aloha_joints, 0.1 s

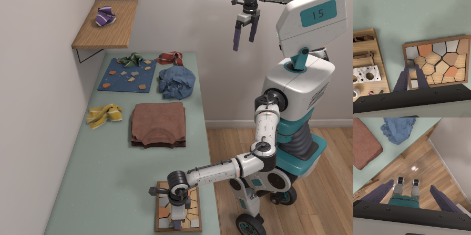R joints 153 8 -116 74 -28 99 -124, 370 -29 373, 0 0 -100, 0 -100 0, 128. L joints 77 123 -89 66 101 -83 -11, 44 775 39, 0 0 -100, 73 -69 0, 23. Torso joints 269. Base. Camera -334 1156 1060, 53 -52 -67, -70 -71 0
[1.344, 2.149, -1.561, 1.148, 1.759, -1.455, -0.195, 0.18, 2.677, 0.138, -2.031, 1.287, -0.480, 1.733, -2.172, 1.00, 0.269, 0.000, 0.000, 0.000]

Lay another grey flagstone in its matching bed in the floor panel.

[1.352, 2.148, -1.577, 1.149, 1.759, -1.444, -0.195, 0.00, 2.677, 0.138, -2.031, 1.287, -0.480, 1.733, -2.172, 1.00, 0.269, 0.000, 0.000, 0.000]
